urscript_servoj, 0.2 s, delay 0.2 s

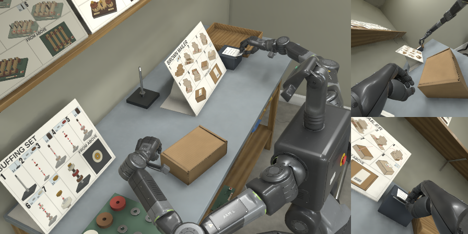R joints 65 72 -56 48 152 -34 -76, 610 -646 90, 64 7 -76, 76 8 65, 0, tips 15 44 122, 19 55 124, 3 56 124, -13 54 122, -27 55 110. L joints 73 68 -57 94 135 -58 -58, 502 243 137, 17 -47 -87, -29 82 -50, 3, tips 15 -38 124, 21 -55 125, 4 -56 125, -12 -56 122, -28 -58 109. Torso joints 224. Base. Camera -193 1035 1177, 47 -61 -64, -82 -58 -4
servoj([1.1407, 1.2639, -0.9806, 0.8404, 2.6548, -0.5956, -1.3287]) # right
rq_move(255) # right
set_thumb([0.015, 0.044, 0.122]) # right
set_index([0.019, 0.055, 0.124]) # right
set_middle([0.003, 0.056, 0.124]) # right
set_ring([-0.013, 0.054, 0.122]) # right
set_little([-0.027, 0.055, 0.110]) # right
servoj([1.2729, 1.1915, -0.9910, 1.6444, 2.3632, -1.0198, -1.0196]) # left
rq_move(248) # left
set_thumb([0.015, -0.038, 0.124]) # left
set_index([0.021, -0.055, 0.125]) # left
set_middle([0.004, -0.056, 0.125]) # left
set_ring([-0.012, -0.056, 0.122]) # left
set_little([-0.028, -0.058, 0.109]) # left
set_torso([0.224])
set_base([0.000, 0.000, 0.0000])

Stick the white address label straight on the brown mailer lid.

servoj([1.0961, 1.3018, -0.9007, 0.8974, 2.5673, -0.5992, -1.2423]) # right
set_thumb([0.019, 0.070, 0.108]) # right
set_index([0.019, 0.034, 0.115]) # right
set_middle([0.005, 0.047, 0.120]) # right
set_ring([-0.012, 0.045, 0.118]) # right
set_little([-0.027, 0.054, 0.110]) # right
servoj([1.2742, 1.1934, -0.9899, 1.6475, 2.3635, -1.0196, -1.0176]) # left
rq_move(247) # left
set_ring([-0.012, -0.057, 0.122]) # left
set_base([0.000, 0.000, -0.0003])
